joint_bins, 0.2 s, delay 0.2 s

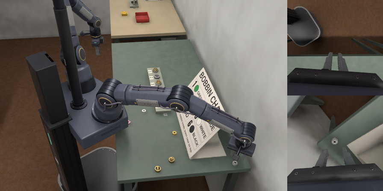R joints 56 58 2 38 2 65 -84, 452 -686 79, 22 12 -97, -44 90 1, 41. L joints 43 12 10 121 -30 40 -46, 311 397 163, 0 0 -100, 58 82 0, 15. Torso joints 580. Base. Camera -406 -1085 1155, 45 61 -65, 80 -59 0

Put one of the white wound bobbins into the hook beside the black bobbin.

128 129 128 127 128 128 128 95 128 128 128 128 128 128 128 35 128 128 128 128
